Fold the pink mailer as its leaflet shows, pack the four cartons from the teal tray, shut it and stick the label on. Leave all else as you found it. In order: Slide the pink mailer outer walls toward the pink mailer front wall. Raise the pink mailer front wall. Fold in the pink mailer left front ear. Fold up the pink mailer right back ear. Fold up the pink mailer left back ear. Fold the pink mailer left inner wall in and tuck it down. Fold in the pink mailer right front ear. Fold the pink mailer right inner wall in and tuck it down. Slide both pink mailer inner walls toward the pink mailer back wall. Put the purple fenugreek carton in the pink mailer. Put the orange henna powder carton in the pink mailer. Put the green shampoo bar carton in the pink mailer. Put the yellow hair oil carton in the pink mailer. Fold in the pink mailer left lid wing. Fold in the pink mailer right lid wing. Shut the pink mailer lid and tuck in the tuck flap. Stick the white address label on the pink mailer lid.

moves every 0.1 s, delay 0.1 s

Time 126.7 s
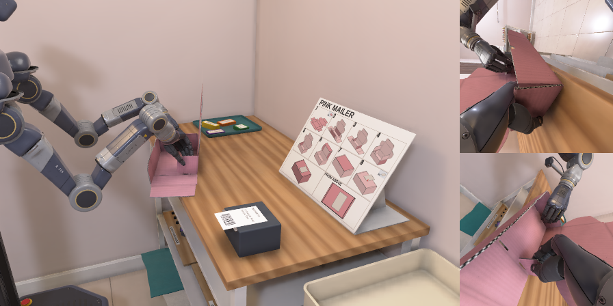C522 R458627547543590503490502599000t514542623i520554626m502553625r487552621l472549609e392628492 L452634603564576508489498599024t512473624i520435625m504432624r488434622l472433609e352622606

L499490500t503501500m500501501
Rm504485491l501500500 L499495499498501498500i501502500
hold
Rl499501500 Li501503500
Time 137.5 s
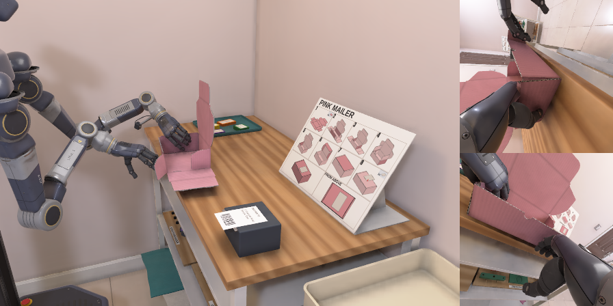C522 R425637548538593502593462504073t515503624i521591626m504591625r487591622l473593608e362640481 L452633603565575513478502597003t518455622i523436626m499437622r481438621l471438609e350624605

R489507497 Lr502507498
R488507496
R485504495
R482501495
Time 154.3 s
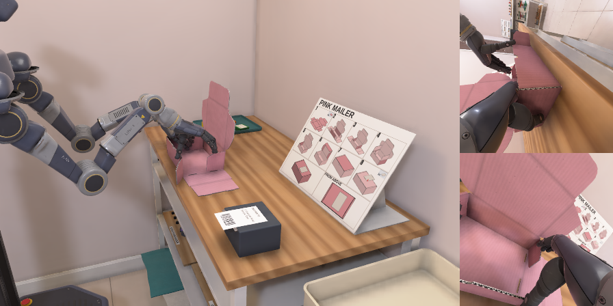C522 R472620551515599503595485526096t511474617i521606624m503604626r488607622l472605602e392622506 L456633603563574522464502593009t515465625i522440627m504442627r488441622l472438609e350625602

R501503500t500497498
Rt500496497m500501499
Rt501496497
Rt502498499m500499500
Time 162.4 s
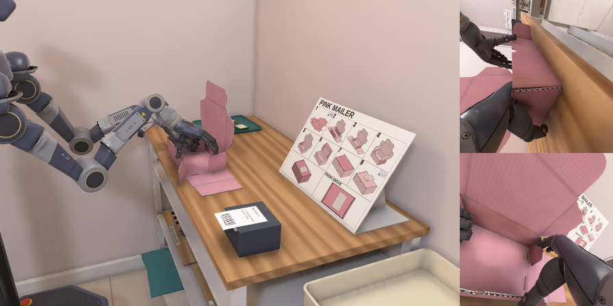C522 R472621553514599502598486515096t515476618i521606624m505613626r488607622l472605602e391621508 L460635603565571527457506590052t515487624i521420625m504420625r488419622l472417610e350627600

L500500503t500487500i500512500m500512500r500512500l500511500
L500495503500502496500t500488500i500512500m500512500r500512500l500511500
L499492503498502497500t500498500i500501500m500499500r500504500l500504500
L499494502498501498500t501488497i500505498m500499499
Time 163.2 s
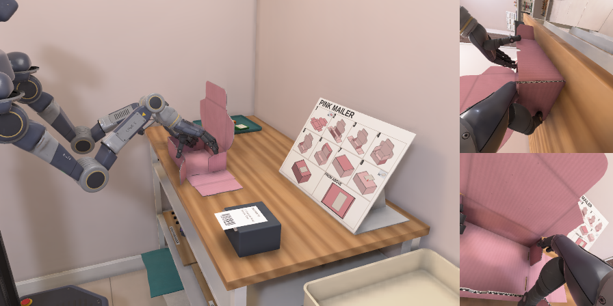C522 R472621554514599502598486515096t515477618i521606624m504612626r488607622l472605602e391621508 L460632605566571525458508590008t517460620i520439623m504435623r488430622l472428610e350626601

R499505499 Lt502477490i500515496m500508499r500509500l500509500
Lt501481492i500512497r500509500l501509500
L500499497t497503504i500512497m500510500
Lt500485498i499516492m501513495r500514496l501508500
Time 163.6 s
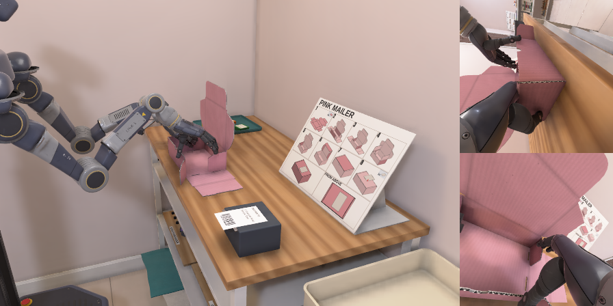C522 R472621554514599502598486515096t515477619i521606624m504612626r488607622l472605602e391621508 L460632604566571525458508590005t516461622i521442624m504440624r488438622l472437610e350626600

Lt499487499m501512495r501515494l501510499
Lt500481496i499514493l500506499
Lt501476493r501509496l500504499
Lt501474492i499512494l501503498
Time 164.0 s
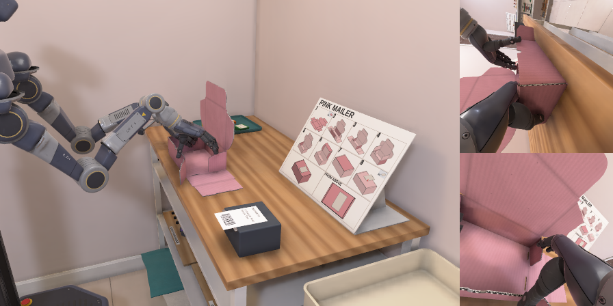C522 R472621553514599502598486515096t515477619i521606624m505612626r488607622l472605602e391621508 L460632603566571524459507591004t515465626i522446622m505445623r487444621l472443609e350626600

Li498513493
hold
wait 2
L499500502496500498500
L499500503492500496500
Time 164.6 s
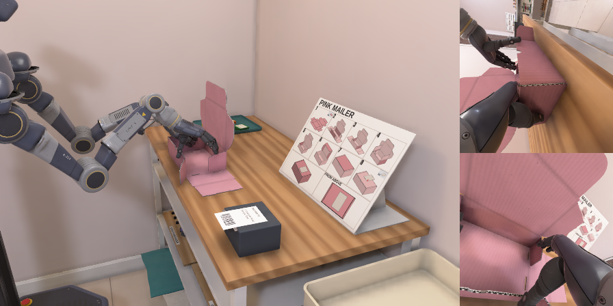C522 R472621553514599502598486515096t515477619i521606624m505612626r488607622l472605602e391621508 L460632603567571523459509591004t514465626i521446622m505445623r486444621l472442609e350626600

hold
L499500502498499499500l501502500
L500501501503499501500l502504500
L501502500507499502500l503506500
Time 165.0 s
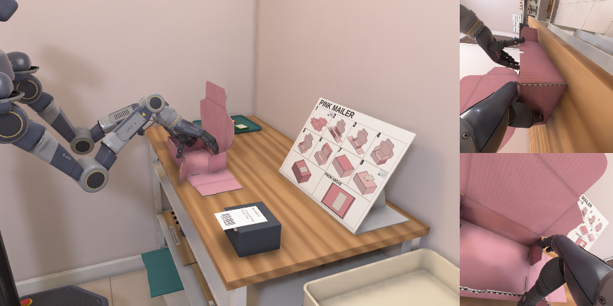C522 R472621553514599502598486515096t515477619i521606624m505612626r488607622l472605602e391621508 L460632604567571522459511591004t513465626i521447621m505445623r486443621l472441609e350626600

L500504500506499502500l503507500
L500506500504500502500l502506499
Ll501505498
L500506501
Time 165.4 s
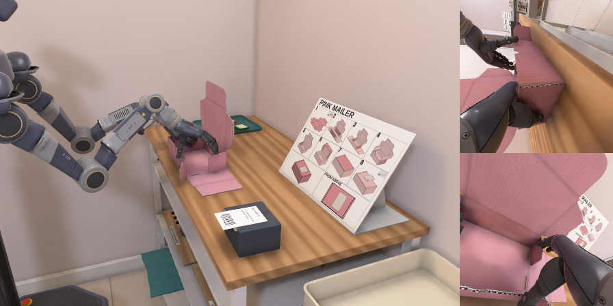C522 R472621553514599502598486515096t515477619i521606624m505612626r488607622l472605602e391621508 L460632604566570528459503591004t514465626i521447621m505446622r487445620l473445610e351626601

hold
hold
R499505498499498502500m500496501 L500507501500499499500t502486496i500492504m499495503r501498501l500496500
R499505497499496502500 L501510501501499497500t503479493i500495503m500497502r501499501
R500504497500497502500 L501513501t503474491i500499501m500499501r501500500
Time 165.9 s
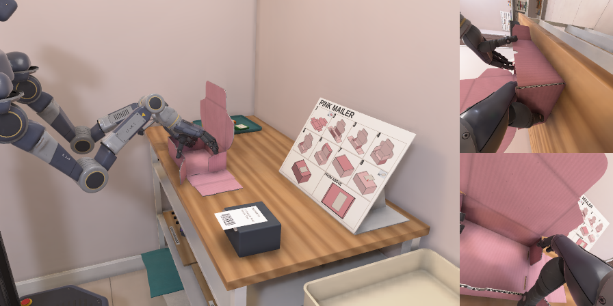C522 R472621553514599501597486518096t515477619i521606624m505613626r488607622l472605602e391621507 L460633604567568529458503591006t513463626i521442624m504442624r487443621l473442609e350627600

L501515499t504477492m500504498r501503499l500500499
L501519499t504476491m500502499r500503499
R500504500 L501521499i500502499r500502499l500501500
L501522499
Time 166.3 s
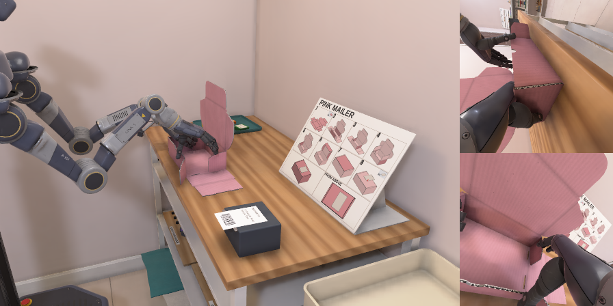C522 R472621552514599502597486519096t515477619i521606624m505613626r488607622l472605602e391621507 L460633604566569530456503590005t512462625i521443623m504442624r487442622l472441609e350627600

hold
hold
hold
L502518499t503488497i500501500m500501500r500501500l500501500
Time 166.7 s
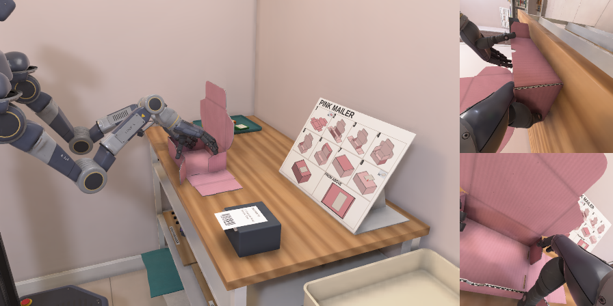C522 R471621552514599502597486519096t515477619i521606624m505613626r488607622l472605602e391622507 L460633604565570530456502590005t511462625i521442623m504442624r487441622l472441610e350627600

L502516499t501500500i500501500m500501500r500501500l500500499
L502514499t500502500i500498500m500498500r500498500l500498500
L502511499t500502500i500497500m500497500r500497500l500497500
Rm500497501 L502506500t501502499i500495500m500495500r500495500l500495500
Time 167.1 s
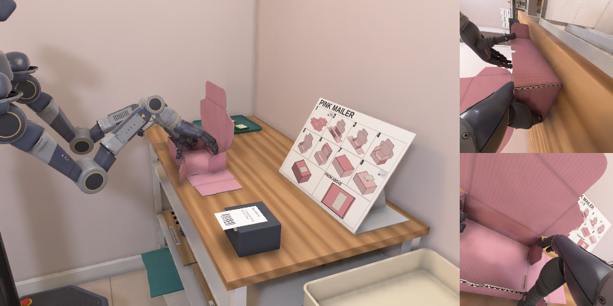C522 R472621552514599502597486519096t515477619i521606624m505612626r488607622l472605602e391622507 L460634604565570529457503590010t510466626i521441623m504440624r487440622l472439609e350626600

L501500500t502509499i500490501m500491500r500492500l500491500
L501496501500501500500t504514498i500487502m500490501r500491500l500491500
L501493502499501502500t504512499i500491502m500493501l500492500
L500494501t502505500i500497501m500498501
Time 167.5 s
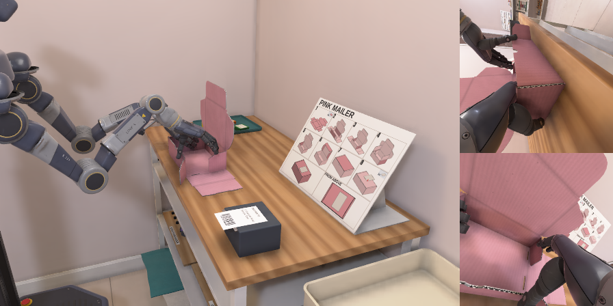C522 R472621553514599502597485518096t515477619i521606624m504611626r488607622l472605602e391622507 L461632604564571528458503591030t513475625i521430625m504431625r487431622l472431609e351626601

L499497499500500500500t501499500i500502500r501499500
hold
hold
L500500499499500502500t500495500i500504500m500504500r500505500l501505500
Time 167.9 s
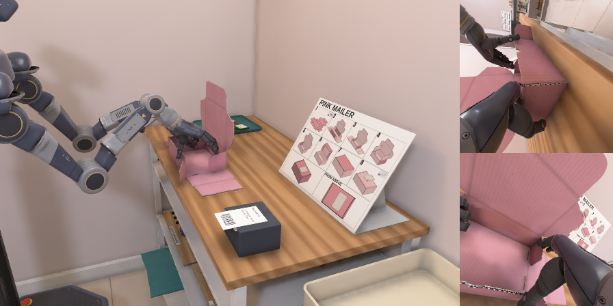C522 R472621553514599502597485518096t515477619i521606624m504612626r488607622l472605602e391622507 L460631604564572527458503591032t515477624i521430625m504430625r488429622l472428609e352625601

L500501499499500503500t500495500i500505500m500505500
Rm500499500 Lt500495500i500505500m500505500r500505500l500505500
L500500499500500501500t500495500i500505500m500505500r500505500l500505500
Lt500496500i500505500m500505500r500505500l500505500
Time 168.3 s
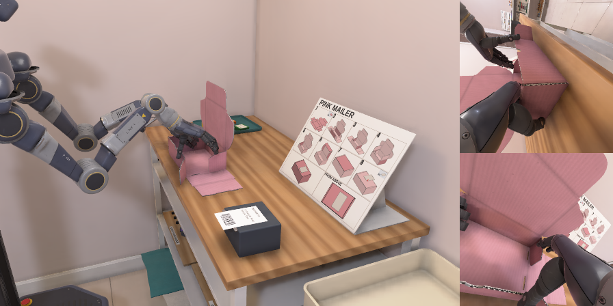C522 R472621553514599502597486519096t515477619i521606624m504612625r488607622l472605602e391622507 L460632604561574526458502591020t515471624i521436625m504436625r488435622l472434609e353624602

R498504499 Lt500496500i500505500m500505500r500505500l500505500
R494504497 L496500498500501500500t500496500i500505500m500505500r500506500l500505500
R489504496499501502500 L493500497500502500500t500496500i500505500m500505500r500505500l500505500
R485503494499503502500 L490499496500503500500t500495500i500505500m500505500r500506500l500505500
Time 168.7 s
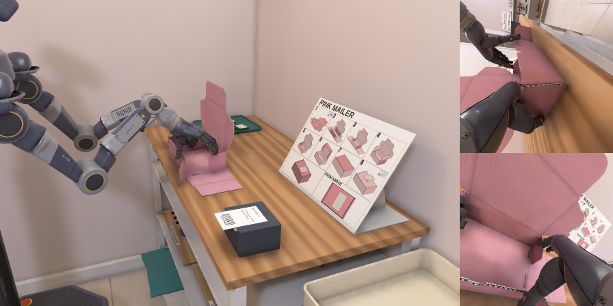C522 R470622552514599502597486518096t515477619i521606624m504616624r488607622l472605602e390623507 L459632604562575525460502591010t515466624i521442626m504442626r488442622l472440609e352624602

R482502493500504502500m500495502 L488499495500503500500t500495500i500506500r500506500l500505500
R480502492500504502500 L487500494500503499500t500498499i500502499m500501499r500506499l500506500e492504501
R479503492500503502500 L487500494500504500500t501493497i500503498m500502498r500502499
R480503493500503501500 L487500494500504500500t501487495i500504497m500502498r500503499
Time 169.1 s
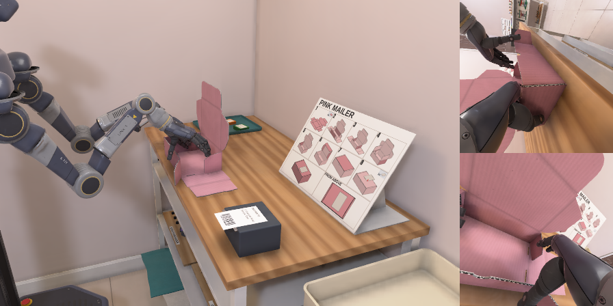C522 R462622550513599502598487513096t515477619i521606624m505616624r488607622l472605602e386626505 L454632602563574522465502593007t515467625i521445625m504445625r487446622l472446610e349626602

R482503493499504501500 L489500494500503500500t501484495i500505498m500503499
R484502494499503502500 L490499495500502500500
R486502494500503502500 L492499496499502500500t501486496r501503499
R492501496 Lr501504498
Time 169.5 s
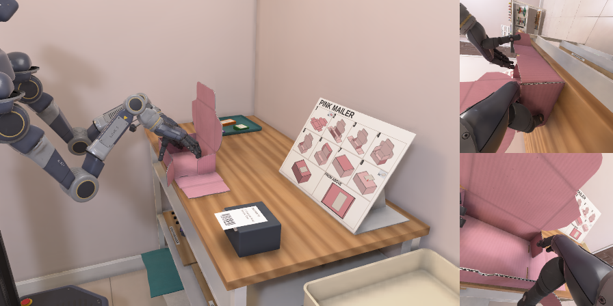C522 R456623547513599501599487508096t515477619i521606624m504612626r488607622l472605602e382628504 L450632600564574519469503595005t516464624i521444625m504445625r487446622l472447610e346628601

L498500499i499507497m500503498
Lt500488496
Lr500502499
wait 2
R499484499
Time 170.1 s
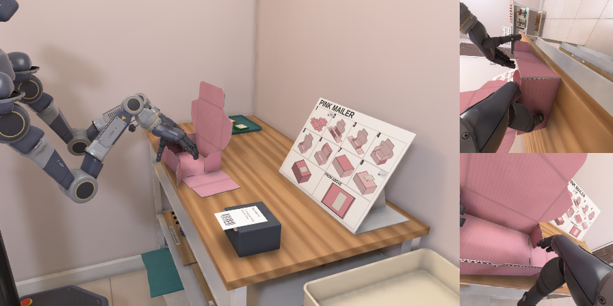C522 R455623547512599501599488508096t515477619i521606624m504611626r488607622l472605602e382628504 L449632599564574519469503595005t516464624i520444625m504445625r487447622l472447610e346628601

R500471498500498500500
R507476489500492501500 L499499499500503500500
R515487478499486502500 L499499500500506500500
R520492469500483502500 L500499500500507500500
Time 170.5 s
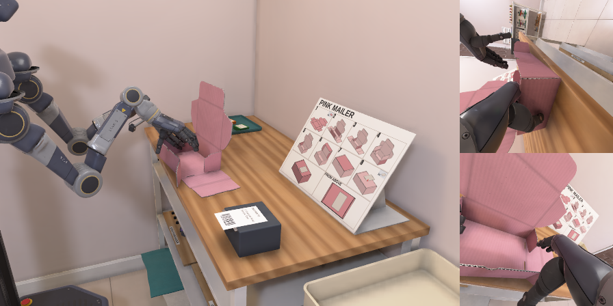C522 R456614545511599501598488513096t515477619i521606624m504611626r488607622l472605602e386625506 L449632599564575518470503595005t516464624i520444625m504445625r487447622l472447610e346628601

R521492467500482502500 L500499499500508500500
R518493472500483502500 L499499500500508499500t499488496l501501499
R513495479500485501500 L499499500500507499500
R507496487500491501500 L499499501500507500500
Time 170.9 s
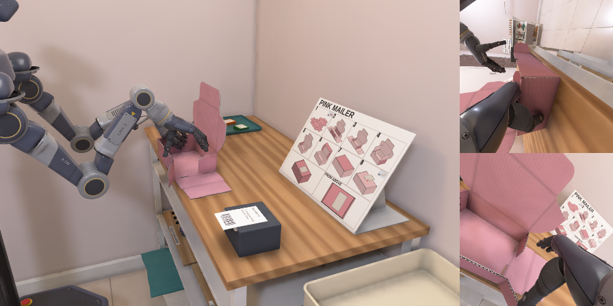C522 R466611532507600503591492541096t515477619i521606624m504611626r488607622l472605602e396622501 L450632599566574510483503598005t516464624i520444625m504445625r487447622l472447609e348625604

R503498494500496501500 L499499500500507500500
R501499498500498500500
hold
hold
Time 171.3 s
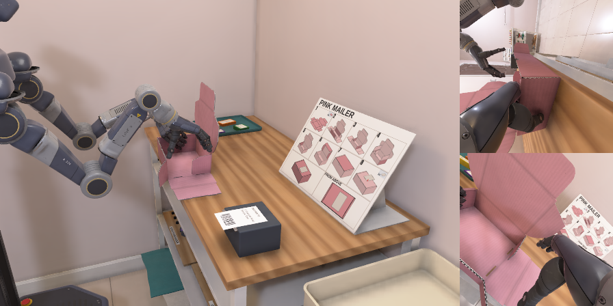C522 R467610529506600503588493548096t515477619i521606624m504611626r488607622l472605602e397621500 L450632599566575505490503599005t516464624i520444625m504445625r487447622l472447609e350624605

R499500499
Lt498489496i500507498l500499500
hold
L499499500500501500500
L499500500500502500500
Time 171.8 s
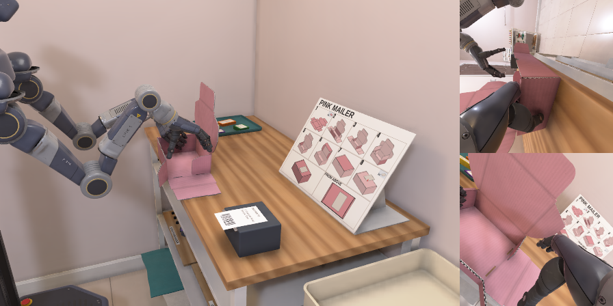C522 R467610529506600503588493547096t515477619i521606624m504611626r488607622l472605602e397621500 L450632599566575505490503599005t515464624i521443625m504445625r487447622l472446609e350624605

L499500500500503499500
L499499499500504499500
L499499499500504500500
hold
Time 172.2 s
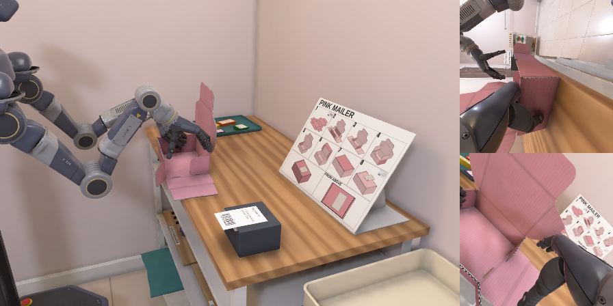C522 R467610529506600503588493547096t515477619i521606624m504611626r488607622l472605602e397621500 L450632600567574502494503600005t515464624i521443626m504445625r487447622l472446609e350623606

hold
hold
R499502499t500518505i500489501m500487499r500491500l500494503 L499498500t499494499i500504499m500502500r500501500
R499504499t500522505i500485501m500483499r500488500l500491505 L499496499500500501500t501500500i500501500m500501500r500501500
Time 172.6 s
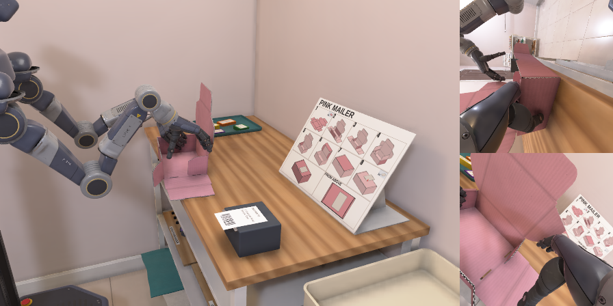C522 R467611529506600503588493547096t515480620i521603625m504608626r488605622l472603603e397622500 L449632599567575501496503600005t515464624i521443626m504445625r487447622l472446609e351622606

R499505500t500523504i500486500r500489500 L499496497500497507500t500501500i500498500m500498500r500498500l500498500
R499505500500501500500t500517502i500490500m500489500r500489500l501494503 L498497494499494513500t500502500i500497500m500497500r500497500l500497500
R500505499t500507501m500494500r500490500l501491503 L498498492499493516500t499503500i500496500m500495500r500495500l500495500
R500505499t500504500m500495500r500496500l501496502 L498498492500493517500t499508500i500492500m500491500r500488500l500491500
